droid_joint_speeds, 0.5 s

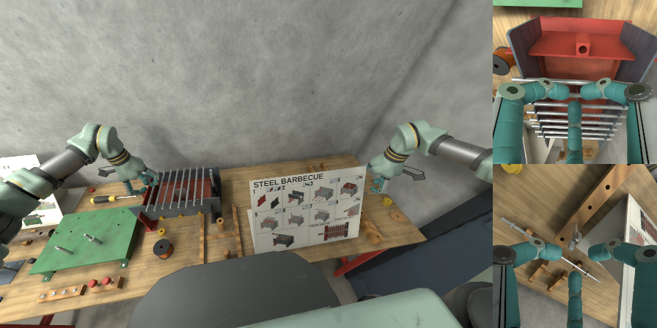R joints 78 78 -91 87 -120 93 62, 422 -554 990, 0 0 -100, -18 98 0, 35, tips 0 -26 133, 22 13 132, -22 13 132. L joints 68 45 -69 80 -132 107 29, 555 292 990, -2 -17 -99, 86 51 -10, 16, tips 0 16 133, 14 -8 133, -14 -8 133. Torso joints 486. Base. Camera 106 -14 1522, 68 -11 -72, -16 -99 0

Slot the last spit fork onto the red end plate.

[-0.29, -0.11, 0.00, -0.15, 0.11, -0.37, 0.11, 0.75, 0.000, 0.000, 0.000, 0.000, 0.000, 0.000, 0.000, 0.000, 0.000, 0.00, 0.00, 0.00, 0.00, 0.00, 0.00, 0.00, 0.89, 0.000, 0.000, 0.000, 0.000, 0.000, 0.000, 0.000, 0.000, 0.000, 0.000, 0.000, 0.000, 0.000]
